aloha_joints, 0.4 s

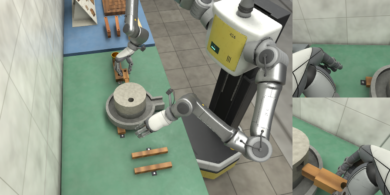R joints 92 81 -110 124 -138 46 -70, 543 -290 132, 8 25 -96, 96 -30 0, 25, tips 15 27 134, 25 68 136, 6 68 136, -11 67 132. L joints 38 44 -43 124 32 -75 85, 627 101 168, 5 -48 -88, -99 -11 1, 104, tips 9 10 133, 24 -108 136, 7 -113 136, -11 -113 131. Torso joints 732. Base. Camera 980 665 1143, -34 -55 -76, -86 51 1
[0.666, 0.763, -0.748, 2.160, 0.563, -1.301, 1.481, 1.00, 0.009, 0.010, 0.133, 0.024, -0.108, 0.136, 0.007, -0.113, 0.136, -0.011, -0.113, 0.131, 1.598, 1.419, -1.913, 2.168, -2.408, 0.795, -1.221, 0.24, 0.015, 0.027, 0.134, 0.025, 0.068, 0.136, 0.006, 0.068, 0.136, -0.011, 0.067, 0.132, 0.732, 0.000, 0.000, 0.000]

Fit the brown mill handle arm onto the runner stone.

[0.666, 0.763, -0.748, 2.159, 0.563, -1.301, 1.481, 1.00, 0.008, 0.010, 0.133, 0.025, -0.112, 0.135, 0.007, -0.112, 0.136, -0.011, -0.113, 0.131, 1.594, 1.410, -1.904, 2.172, -2.421, 0.810, -1.206, 0.10, 0.016, 0.051, 0.127, 0.023, 0.055, 0.130, 0.006, 0.061, 0.132, -0.011, 0.064, 0.131, 0.732, 0.000, 0.000, 0.000]
